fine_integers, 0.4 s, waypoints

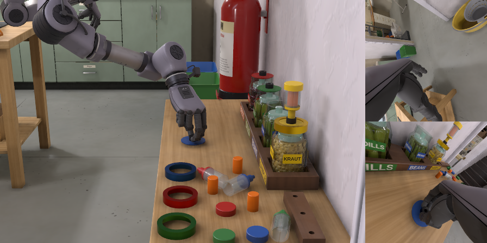R 257 -574 21, 0 0 -100, 3 -100 0, 12, tips 16 34 123, 22 60 125, 5 61 125, -11 40 64, -27 38 57. L 274 436 180, -48 48 -73, -87 -29 39, 96, tips 15 12 123, 26 -105 124, 5 -106 125, -16 -106 122, -40 -102 103. Base. Camera -376 -1706 507, 44 84 -33, 88 -47 0
25717,-57449,2051,-31386,-521,-20,1170,1556,3417,12337,2166,6043,12456,500,6130,12485,-1138,4035,6365,-2713,3777,5683,27407,43645,17986,-22065,18357,11193,9600,1502,1197,12309,2592,-10542,12444,500,-10619,12530,-1612,-10637,12167,-3972,-10202,10318,0,0,0

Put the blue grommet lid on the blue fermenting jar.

28014,-59722,8288,-31406,-374,-54,34,1655,5218,11647,2068,5178,12181,500,5061,12010,-1142,4037,5904,-2713,3777,5483,27416,43630,17995,-22064,18357,11190,9600,1500,1195,12309,2592,-10541,12444,500,-10617,12530,-1612,-10637,12167,-3972,-10202,10319,-10,-11,0
